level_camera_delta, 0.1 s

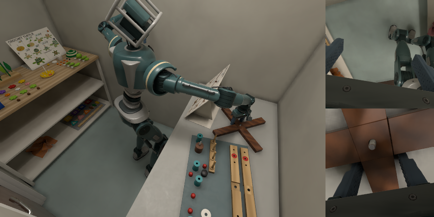R 502 849 701, 0 100 0, -96 0 -29, 57. L -177 514 1283, 0 100 1, 60 1 -80, 110. Base. Camera 865, 0 71 70, 100 0 0

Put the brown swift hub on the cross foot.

R499470499500499500500 L500500500 B500500500
